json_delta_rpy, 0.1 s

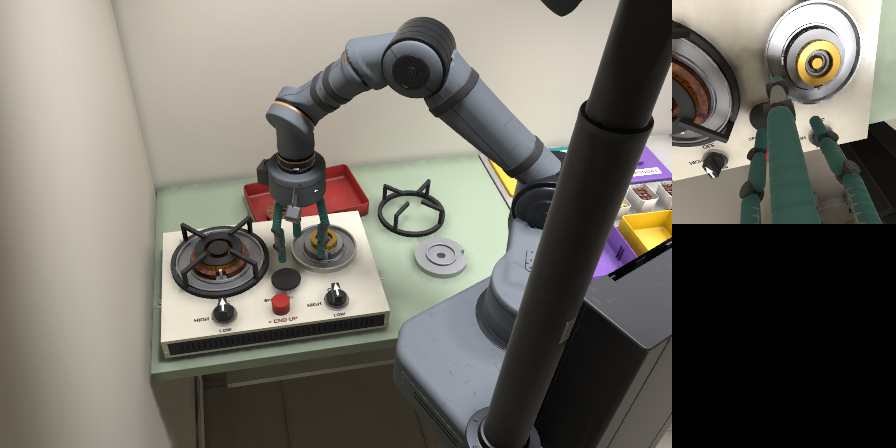R 494 132 125, 0 0 -100, 13 -99 0, 69. Base. Camera -287 565 987, 62 -41 -67, -54 -84 1

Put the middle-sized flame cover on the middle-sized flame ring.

{"arm": {"position": {"x": -3.7, "y": 9.7, "z": -3.1}}}
